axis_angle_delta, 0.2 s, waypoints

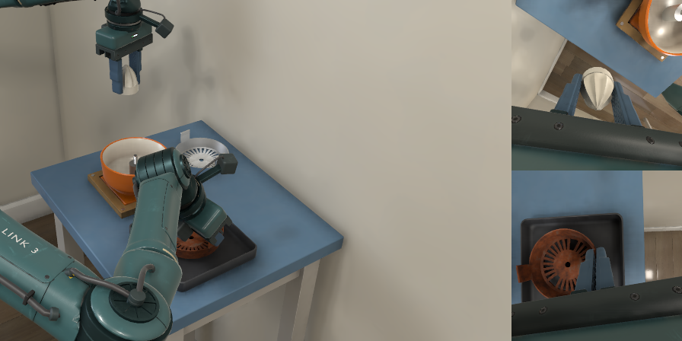R 487 -240 55, 51 8 -85, 18 -98 1, 2. L 539 150 142, 0 -1 -100, -93 -36 1, 41. Base. Camera 9 -870 755, 54 61 -58, 79 -61 9

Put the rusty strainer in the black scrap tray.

right position: 0.0 0.0 -1.0; rotation: 0.98 -0.15 0.12 0.1; gripper: 0.0
left position: -0.1 0.0 0.0; rotation: 0.04 -0.38 -0.92 0.3; gripper: 3.1
base: 0.0 0.0 0.0
